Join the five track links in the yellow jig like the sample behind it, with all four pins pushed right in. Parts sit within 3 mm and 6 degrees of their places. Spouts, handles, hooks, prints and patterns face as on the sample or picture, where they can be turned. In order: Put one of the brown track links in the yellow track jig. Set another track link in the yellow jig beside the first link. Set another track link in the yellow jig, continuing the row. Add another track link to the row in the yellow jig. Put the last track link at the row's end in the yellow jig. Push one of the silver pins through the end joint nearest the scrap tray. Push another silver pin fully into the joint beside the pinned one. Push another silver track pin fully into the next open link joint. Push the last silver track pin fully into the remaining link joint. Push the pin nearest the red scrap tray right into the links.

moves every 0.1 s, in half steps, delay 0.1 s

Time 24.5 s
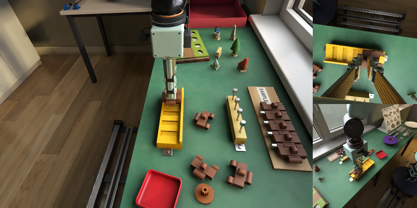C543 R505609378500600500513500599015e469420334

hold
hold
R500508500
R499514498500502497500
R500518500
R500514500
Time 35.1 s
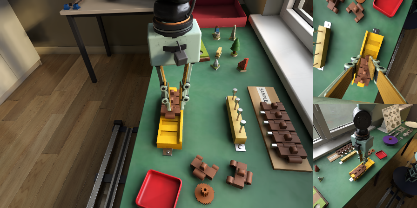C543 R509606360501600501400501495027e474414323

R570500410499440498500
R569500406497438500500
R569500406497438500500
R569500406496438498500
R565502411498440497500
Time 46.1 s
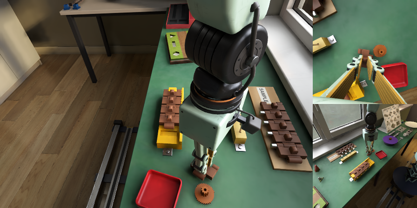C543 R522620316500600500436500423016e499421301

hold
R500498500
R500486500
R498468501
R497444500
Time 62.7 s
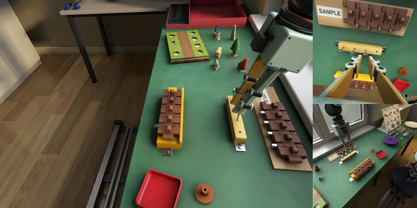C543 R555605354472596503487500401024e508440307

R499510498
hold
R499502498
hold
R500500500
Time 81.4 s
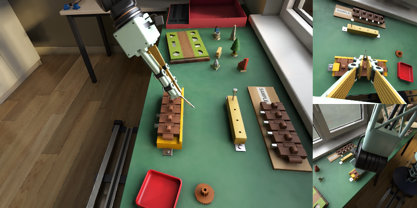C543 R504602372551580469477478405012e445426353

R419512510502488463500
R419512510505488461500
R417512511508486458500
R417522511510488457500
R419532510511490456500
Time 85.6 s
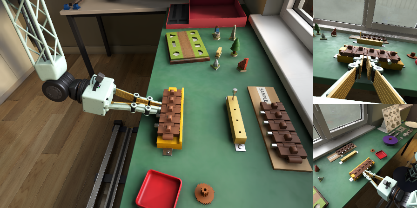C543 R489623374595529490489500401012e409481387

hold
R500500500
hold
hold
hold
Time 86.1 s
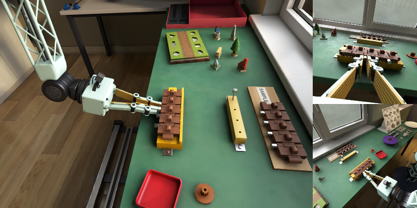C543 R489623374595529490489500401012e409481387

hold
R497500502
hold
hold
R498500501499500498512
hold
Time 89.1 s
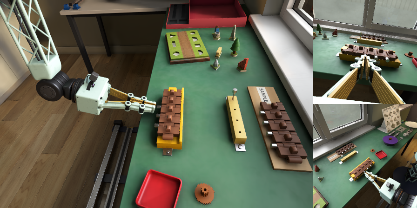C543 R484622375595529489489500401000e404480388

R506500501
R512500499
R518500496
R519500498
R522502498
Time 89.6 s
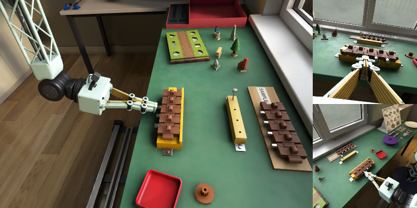C543 R486622374595529489489500401000e406480387

R526504498
R528506496
R532506495501500502500
R532506495
hold
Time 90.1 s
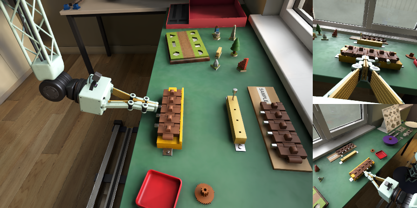C543 R487622375596528490489500401000e407481387

R528506496
R520506497
R508504497
R494502499
R484504499
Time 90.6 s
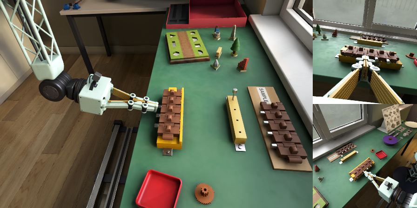C543 R487622375595528490489500401000e407480387

R477506503
R480506503
R488504501
hold
hold
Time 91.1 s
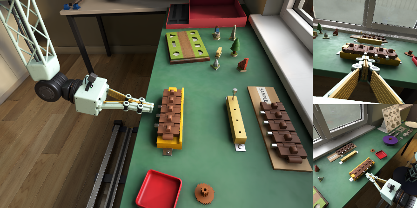C543 R482623375595529490489500401000e402481388

hold
hold
R500486500500500503524
R500470500501500507500
R502448499501500514500
R508436501500502523500
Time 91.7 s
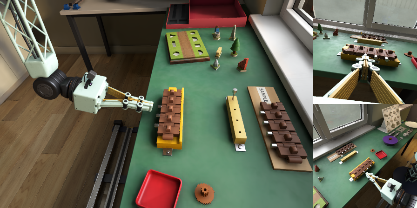C543 R482620375595531490489500401000e403476387

R528442504496506531500
R548456503494510538500
R561470503491512540500
R564480501491514540500
R566490504491514540500
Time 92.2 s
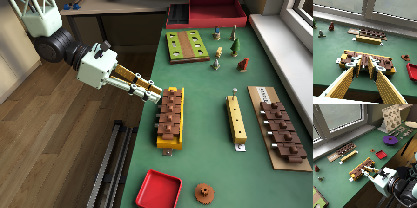C543 R491607375582555483485492401024e419444373

R568494503492514542500
R568494503495512539500
R566494504498512537500
R566496504503512536500
R569494504507510538500
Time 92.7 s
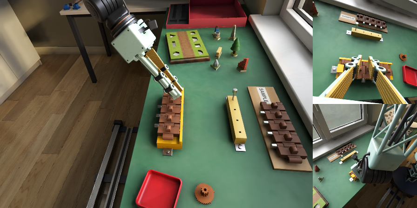C543 R509605376554578469477478405024e444431358

R572494502509508538500
R572494502514506537500
R571496503518504536500
R570496502521502537500
R567498501524498537500
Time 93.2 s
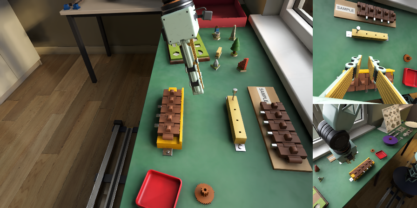C543 R529603377521594473477478405024e469430342

R565498502525496536500
R565496502527496535500
R570500502527496538500
R571506500525494539500
R560516502522496531500
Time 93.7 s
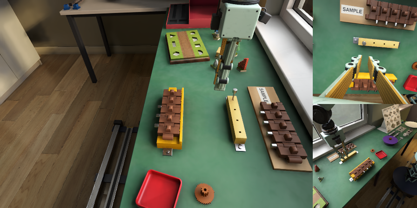C543 R548602379489599494484492402024e493438326

R540528499513498520500
R520534497
R510536497
R505524496
R503514498
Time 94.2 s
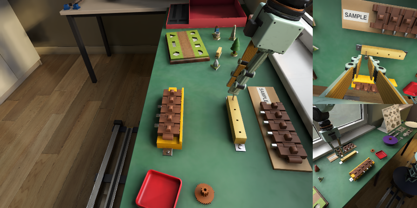C543 R559608379472596503487500401024e507454320

hold
hold
hold
R499500498500500500476
hold
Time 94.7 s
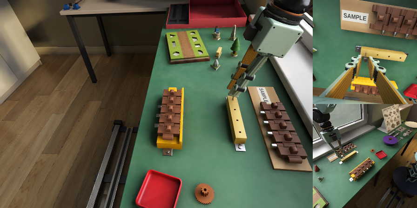C543 R559609378473596503487500401024e508455320

R500500500
hold
hold
hold
hold
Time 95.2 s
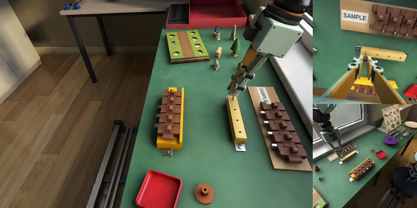C543 R559609378473596503487500401012e508455320

R500488500
R500474500
R498456501
R496446501499500498500
R478452502495500491500
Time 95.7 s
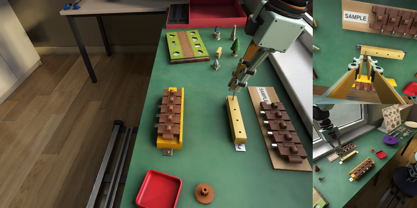C543 R559604378473596504487500401012e506451319

R457468503491502482500
R434490506482504471500
R419504507475506464500
R413512509472504461500
R415512508472502461500
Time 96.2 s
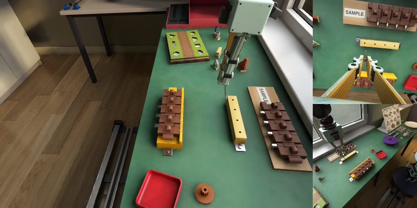C543 R546598379492600495483493402012e490433325

R416510509473502462500
R416512509473500462500
R416512509478498462500
R413512509481494459500
R413512509484492459500
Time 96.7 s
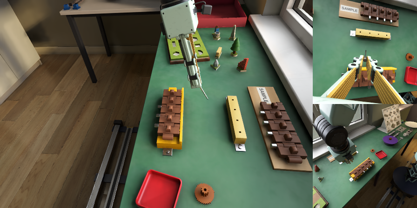C543 R523601381526593474477480405012e462427345

R416512509489492460500
R418514508495490461500
R418512508498488461500
R417512511502488460500
R417512511505488458500
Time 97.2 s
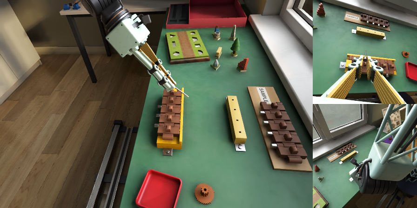C543 R500604384560575472478482404012e434432362

R416516509507486457500
R411522509508486455500
R413534509510488454500
R439550507506492462500
R470560503502496476500
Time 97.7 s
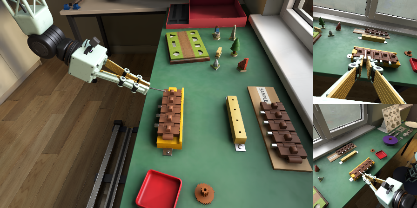C543 R477609387587548487486498401012e402452380

R493552498500500490500
R500536500
R503520500
R503510500
R502502499
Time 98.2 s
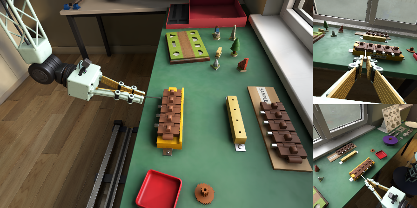C543 R474621387592537488487500401012e395472387

hold
hold
R507502499
R514504499
R519504498
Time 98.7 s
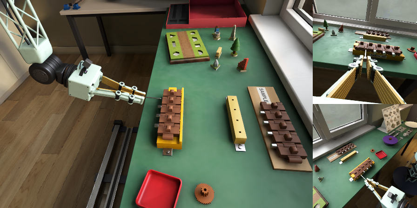C543 R474621387592538488487500401012e396472386

R518502496
R515500496
R513502497
R513502497499500498500
hold
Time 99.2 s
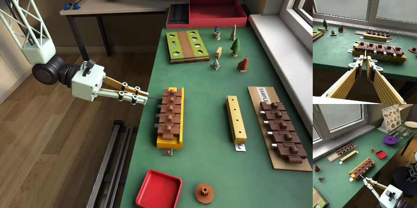C543 R477621387592538489488500401012e398472386

hold
hold
R520504497500500497500
R529508495499500493500
R541510494500500490500
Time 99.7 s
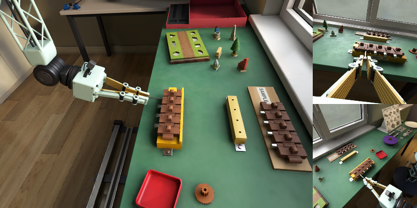C543 R478622387593536489488500401012e399473387

R548510493500500490500
R551508494499500493500
R549506492
R547504492
R541502494502500499500
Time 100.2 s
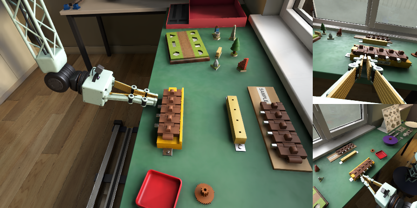C543 R487623385595530489488500401012e405480388

R532502495
R525502496499500498500
hold
R518502496
hold
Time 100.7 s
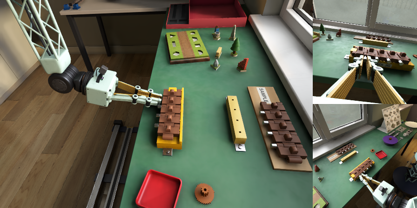C543 R490623385595529489489500401012e408481387

hold
R512502499500502500510
R506502498
R503502498
R497500500
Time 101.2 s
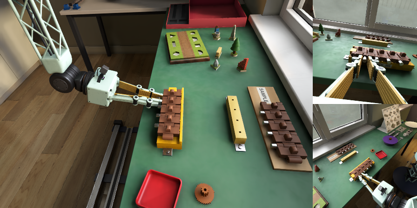C543 R490623385595529488487500401022e409481387

hold
R496500501499500498500
R488500501498500491500
R481502502499500483500
R480502503498500481500
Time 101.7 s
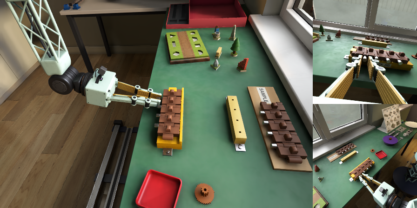C543 R488624385596525488487500401022e407483388

R482502504498500484500
R488500501499500488500
R494500499499500493500
R497500500
hold
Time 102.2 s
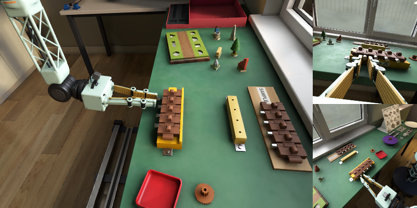C543 R485624385598515487487500401022e402493390

hold
hold
R496500501
R492498503
R492498503
R496498501
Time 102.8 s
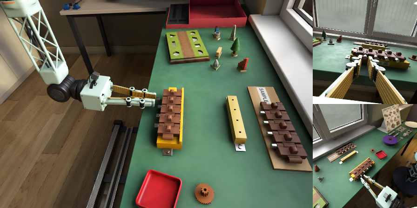C543 R484624386598514487487500401022e401494390

hold
hold
hold
R500500500500500500478
hold
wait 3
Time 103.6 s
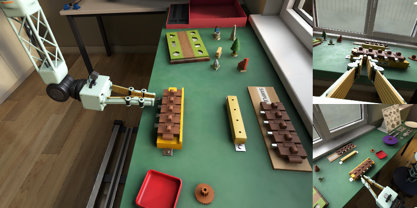C543 R483623386598514487487500401009e400493390

hold
R504500499
R512500499
R517500499
R519500498
